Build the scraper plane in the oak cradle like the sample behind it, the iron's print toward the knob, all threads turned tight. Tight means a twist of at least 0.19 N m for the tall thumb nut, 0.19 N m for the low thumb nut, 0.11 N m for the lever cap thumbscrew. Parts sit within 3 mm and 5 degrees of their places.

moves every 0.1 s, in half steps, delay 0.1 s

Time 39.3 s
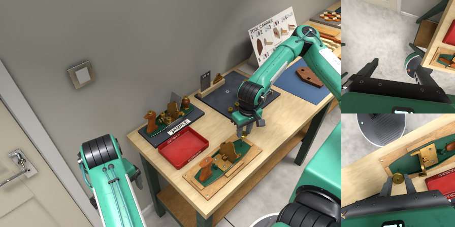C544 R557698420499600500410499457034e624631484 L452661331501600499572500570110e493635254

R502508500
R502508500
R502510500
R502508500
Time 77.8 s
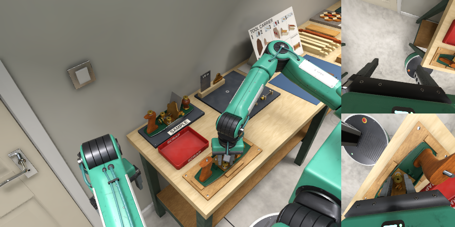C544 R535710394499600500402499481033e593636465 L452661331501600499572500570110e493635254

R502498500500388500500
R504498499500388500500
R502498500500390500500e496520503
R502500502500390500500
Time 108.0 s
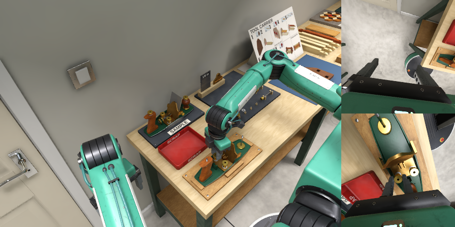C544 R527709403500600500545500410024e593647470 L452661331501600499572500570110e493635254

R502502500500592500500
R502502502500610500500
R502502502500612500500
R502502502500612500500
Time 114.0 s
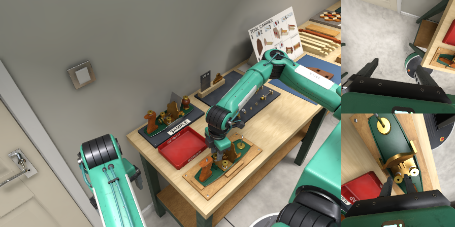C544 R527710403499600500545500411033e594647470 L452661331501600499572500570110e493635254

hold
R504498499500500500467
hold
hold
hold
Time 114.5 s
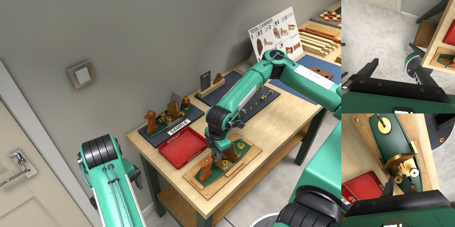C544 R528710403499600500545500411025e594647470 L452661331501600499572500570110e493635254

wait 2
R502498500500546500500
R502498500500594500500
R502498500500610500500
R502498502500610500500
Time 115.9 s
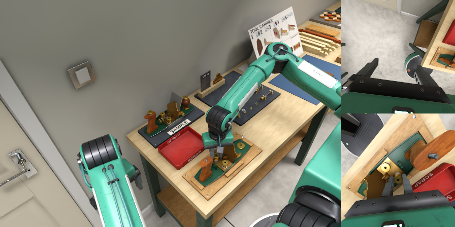C544 R527710402499600499400499508025e594636467 L452661331501600499572500570110e493635254

R505496503502612498500
R505496503500612498500e499470486
R507496503500610500500
R507496503500610498500
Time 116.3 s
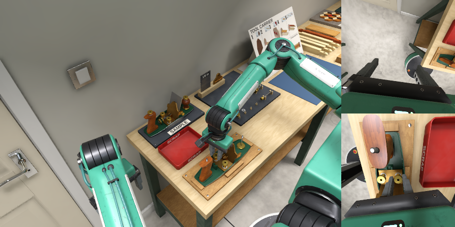C544 R527710403499600499440500580025e595630464 L452661331501600499572500570110e493635254

R506496501500612498500
R506496501500612498500
R506496501500612498500e498464476
R506496501500612498500
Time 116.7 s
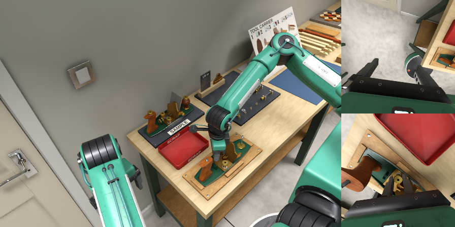C544 R527710403499600499519501598025e595623461 L452661332501600499572500570110e493635254

R506496499500610498500
R506496499500610498500
R506496499500612498500
R506496497500612498500
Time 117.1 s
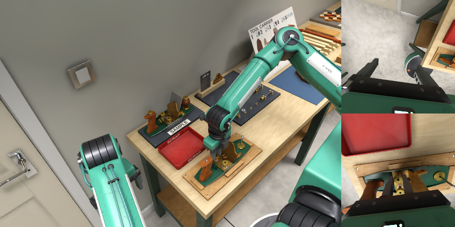C544 R527710403499600500580501560024e595617457 L452661332501600499572500570110e493635254

R506494497500610498500e498458458
R504494497500602498500
R504494497500564500500
R504494497500524500510
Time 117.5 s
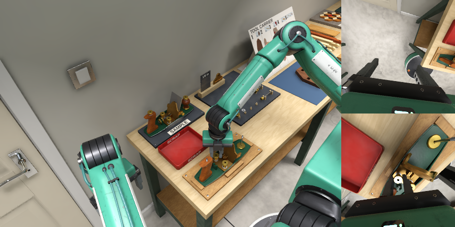C544 R527710403499600500599501484025e596608449 L452661332501600499572500570110e493635254

R504494497500504500509
hold
hold
R502500502500492500500
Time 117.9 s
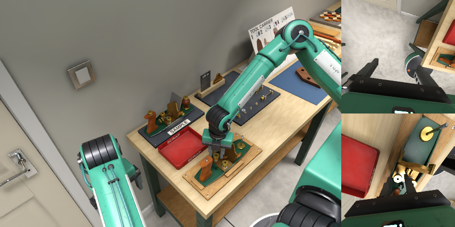C544 R528710403499600500596501473033e596606447 L452661331501600499572500570110e493635254

R502500502500452500500
R502498500500412500500
R502498500500394500500
R502498502500390502500
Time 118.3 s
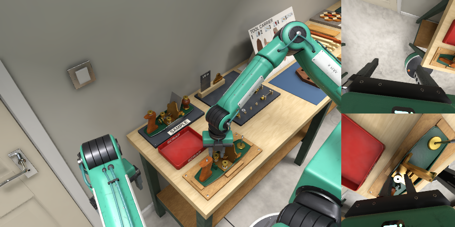C544 R527710403500600500600500507033e596610451 L452661331501600499572500570110e493635254

R504500499500388502500
R504500499500388500500
R502498500500388500500e494538521
R502498500500390502500
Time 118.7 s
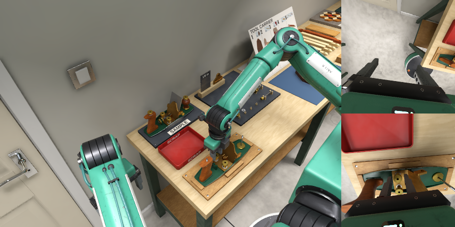C544 R528710403500600500561500579033e595620459 L452661331501600499572500570110e493635254

R502498500500390502500
R502500500500390500500
R502500502500390500500
R504498501500388500500e496528511
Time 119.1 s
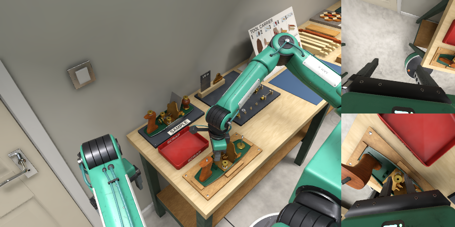C544 R527710403499600500483500598033e595628463 L452661331501600499572500570110e493635254

R504498499500388500500
R502498500500390502500
R502500500500390502500
R502498500500388500500e495528507
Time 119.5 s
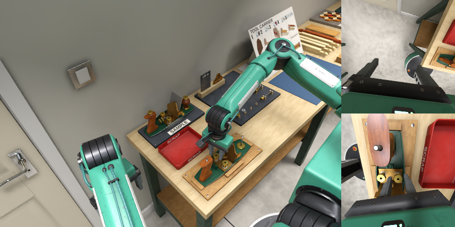C544 R527710403499600500415500553033e594634466 L452661331501600499572500570110e493635254

R504498499500388500500
R502498500500390500500
R502500500500390500500e497522505
R502498500500388500500
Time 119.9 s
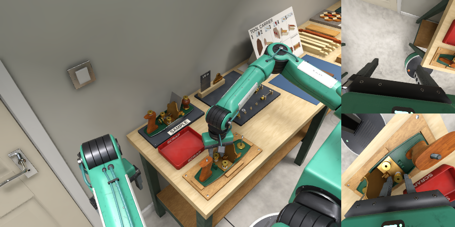C544 R527710403500600500407500463033e594641468 L452661331501600499572500570110e493635254

R504498499500388500500
R502498500500390500500
R502500500500390502500e496516501
R502500500500388502500
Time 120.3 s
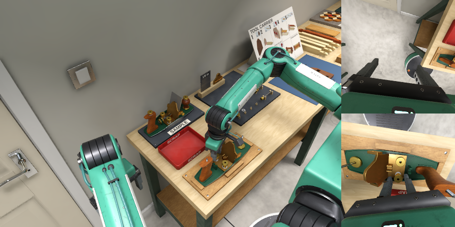C544 R527710403500600500456500410033e593645469 L452661331501600499572500570110e493635254

R504498499500388500500
R502498502500398500500
R502498502500436500500
hold
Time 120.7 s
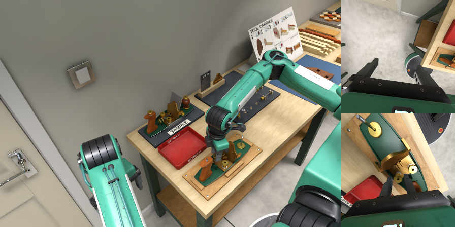C544 R527710403499600500535500407033e593648470 L452661331501600499572500570110e493635254

R504498499500496500500
hold
R502498500500500500466
hold
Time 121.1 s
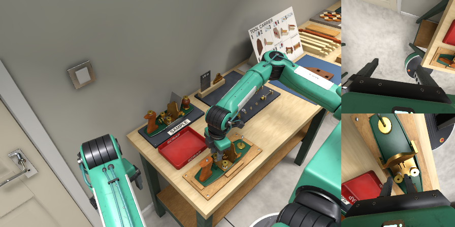C544 R527710403500600500545500411033e593649470 L452661331501600499572500570110e493635254

hold
hold
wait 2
R502498502500548502500
R502498500500594502500e499480494
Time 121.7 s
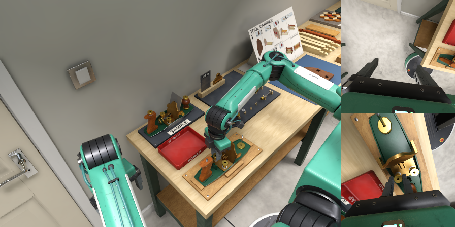C544 R527710403500600499541500409025e593648470 L452661331501600499572500570110e493635254

R502498502502610500500
R502498502500610500500
R502498502500610500500
R502498502500612500500
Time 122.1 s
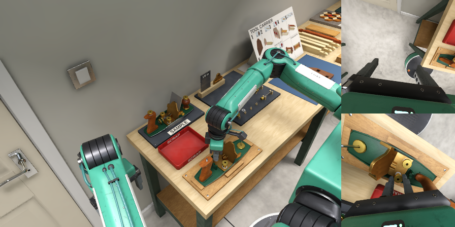C544 R527710403499600499471499404025e594645469 L452661331501600499572500570110e493635254

R502498502500612500500e499478492
R502498502500612500500
R502498502500612500500
R502498502502610500500
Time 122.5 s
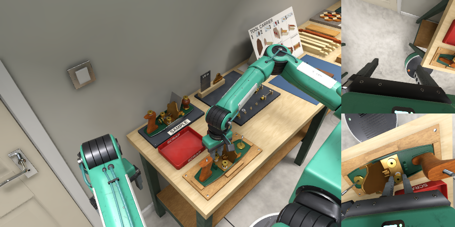C544 R527710403499600499405499467025e594639468 L452661331501600499572500570110e493635254

R502498502502610500500e498474488
R502498502500612500500
R502498502500612500500
R502498502500612498500e499470486
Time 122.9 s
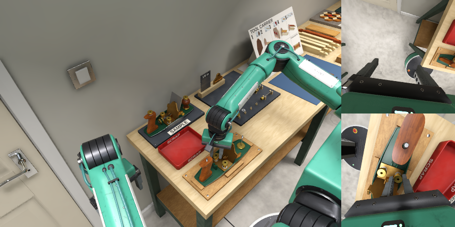C544 R527710403499600500412499548025e594634466 L452661331501600499572500570110e493635254

R502498500500612498500
R502496500500610500500
R502496500500610500500
R502496500500612500500
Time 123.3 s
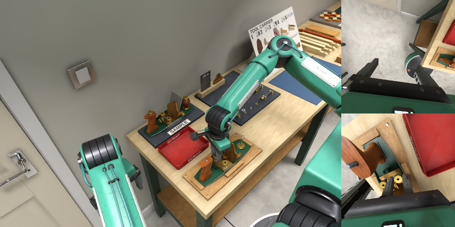C544 R527710403499600500467500594025e595629464 L452661331501600499572500570110e493635254

R502496500500612500500
R502496500500610500500e500462476
R502496500500610500500
R502496500500612500500
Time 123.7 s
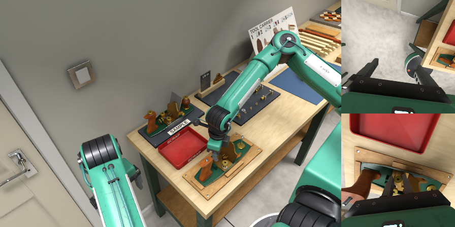C544 R527710403499600500557501582025e595620458 L452661332501600499572500570110e493635254

R502496500500612500500
R502496500500610500500
R502496500500610500500
R502496500500604500500
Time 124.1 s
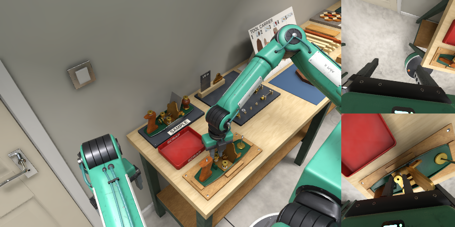C544 R527710403499600500597501523025e595614454 L452661331501600499572500570110e493635254

R502496500500566500500
R502494500500524500510
R502494500500502500509
R502496500
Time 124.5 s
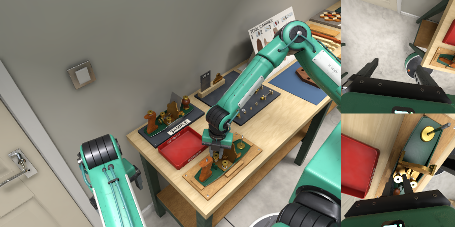C544 R527710403499600500596501473035e596608449 L452661331501600499572500570110e493635254

hold
R504500499500492500500
R504498499500454500500
R502498502500412500500
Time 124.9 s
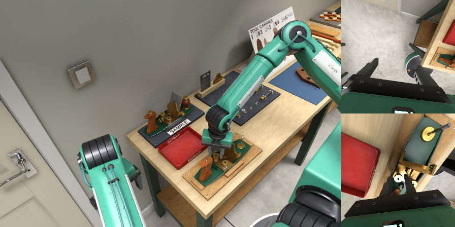C544 R527710403499600500597501476034e596608449 L452661331501600499572500570110e493635254

R502500502500392500500e495540531
R504500501500390500500
R504498499502390502500
R502498500500388502500
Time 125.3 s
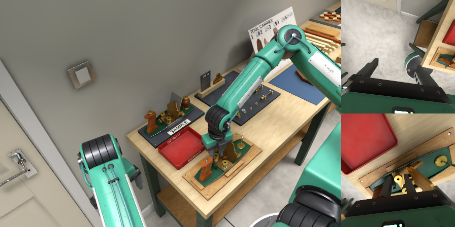C544 R527710403500600499588500547034e595616456 L452661332501600499572500570110e493635254

R502498500500388500500
R502498502500390500500
R502500500500390502500e497532517
R504500499500390502500
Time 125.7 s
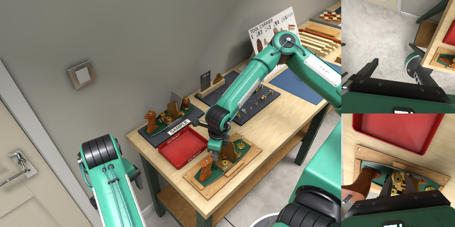C544 R527710403500600500524500597034e595625462 L452661331501600499572500570110e493635254

R504498499500388500500
R502498502500388500500
R502500500500390500500e496530511
R502498500500390500500
